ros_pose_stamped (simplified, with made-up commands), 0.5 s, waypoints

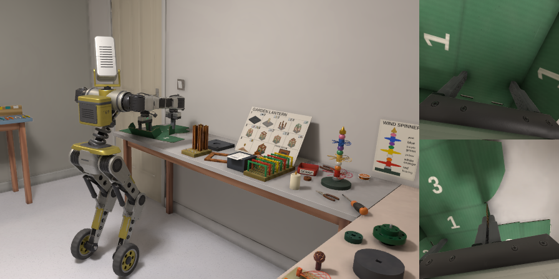R 566 -129 57, 5 5 -100, -10 -99 -6, 2. L 467 51 15, 0 -1 -100, -100 6 0, 94. Base. Camera -1573 -1527 620, 86 44 -25, 46 -89 4
right_pose: {position: {x: 0.5658, y: -0.1286, z: 0.0566}, orientation: {x: -0.998, y: 0.053, z: -0.024, w: 0.029}}
right_gripper: {position: 0.0023}
left_pose: {position: {x: 0.4670, y: 0.0508, z: 0.0147}, orientation: {x: 0.686, y: -0.728, z: 0.002, w: 0.002}}
left_gripper: {position: 0.0938}
base: {forward: 0.0000, left: 0.0000, turn_left: 0.000}

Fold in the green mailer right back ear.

right_pose: {position: {x: 0.5085, y: -0.1215, z: 0.0667}, orientation: {x: -0.985, y: 0.056, z: -0.161, w: 0.026}}
right_gripper: {position: 0.0050}
left_pose: {position: {x: 0.4660, y: 0.0518, z: -0.0033}, orientation: {x: 0.681, y: -0.732, z: 0.001, w: 0.000}}
